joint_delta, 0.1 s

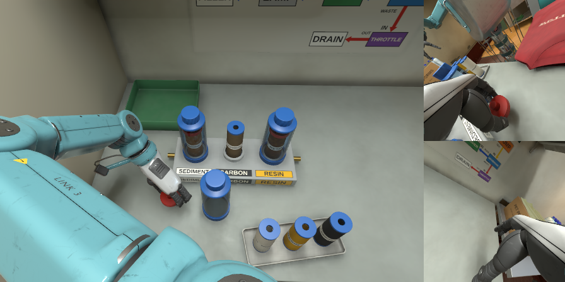R joints 95 37 -89 124 54 -89 87, 460 -105 258, 0 0 -100, 100 0 0, 96, tips 15 -12 123, 21 106 124, 4 106 125. L joints 63 95 -103 88 139 -61 -127, 228 501 53, 0 0 -100, 0 100 0, 45, tips 15 -16 124, 21 -77 125, 4 -76 125. Torso joints 349. Base. Camera 71 256 671, 48 32 -82, 53 -85 -2

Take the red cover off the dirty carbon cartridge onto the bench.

L474457471458539535451485t502473494i499518496m500510498 B500500500
